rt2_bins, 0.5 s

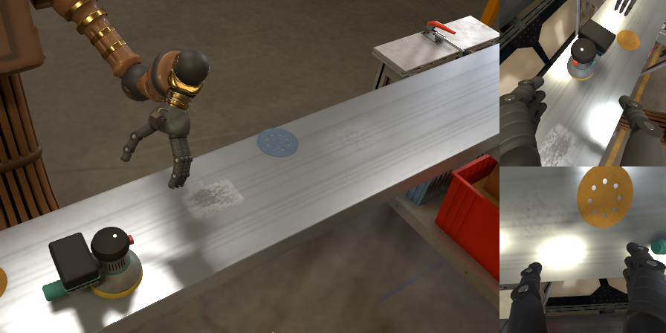R 699 -237 1115, 0 0 -100, 0 100 0, 126, tips 0 -75 145, 23 74 147, 0 74 147, -23 74 147. L 647 228 1217, 26 -55 -79, -88 -48 4, 116, tips 0 67 145, 23 -66 147, 0 -66 147, -23 -66 147. Camera 1417 -108 2069, -56 44 -71, 55 83 9

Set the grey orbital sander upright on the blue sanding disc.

0 128 128 128 128 128 128 0 128 128 128 128 128 128 128 128 128 128 128 128 175 64 110 141 126 76 20 128 128 128 128 128 128 128 128 128 128 128 128
